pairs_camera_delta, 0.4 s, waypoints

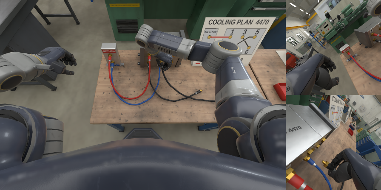R 118 -180 654, 0 45 89, 100 -9 5, 11, tips 17 33 125, 20 60 126, 4 58 125, -13 55 122, -27 54 110. L -300 -116 453, 0 21 98, 1 98 -21, 26, tips 15 -26 124, 21 -67 125, 4 -67 125, -13 -68 121, -27 -70 109. Base. Head 0 66. Camera 1521, 0 -41 -91

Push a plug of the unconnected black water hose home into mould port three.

R: position x=-1 y=-23 z=+15 rotation rx=-0.3 ry=+0.8 rz=+1.4 grip=-11 thumb thumb_x=+1 thumb_y=+24 thumb_z=-10 index index_x=+0 index_y=-16 index_z=-6 middle middle_x=+0 middle_y=-5 middle_z=-2 ring ring_x=+1 ring_y=-4 ring_z=-2 little little_x=+0 little_y=+0 little_z=+0 | L: position x=+0 y=+0 z=+0 grip=-1 thumb thumb_x=+0 thumb_y=+0 thumb_z=+0 middle middle_x=+0 middle_y=+0 middle_z=+0 ring ring_x=+0 ring_y=+0 ring_z=+0 | base forward=+0 left=+0 turn_left=+0.0 | head pan=+0.0 tilt=-0.1
